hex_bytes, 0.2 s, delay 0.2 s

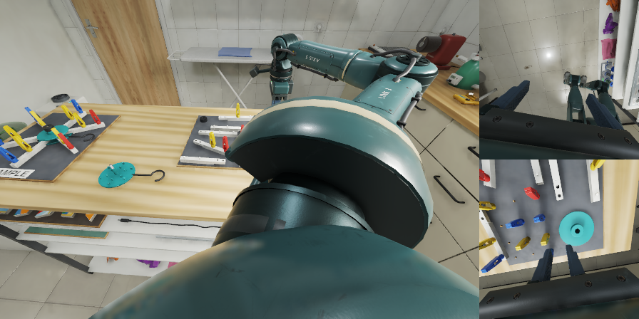R 128 343 595, 0 100 1, 4 -1 100, 27. L -374 293 -257, 0 100 0, 43 0 90, 110. Base. Head -65 45. Camera 458, 0 70 71, 100 0 0

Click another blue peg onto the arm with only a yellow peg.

7A07B18A1800800800C0D800800800800800800000800800800800800
